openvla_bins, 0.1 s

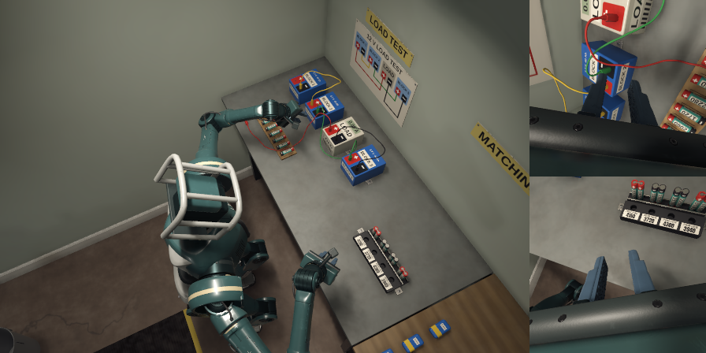R 215 272 1268, 45 -11 88, 80 48 -35, 30. L 154 -250 1606, 63 2 78, -65 57 51, 30. Base. Camera 1471, -9 -49 -87

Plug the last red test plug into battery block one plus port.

128 128 128 128 128 128 68 120 124 136 109 123 100 68 128 128 128
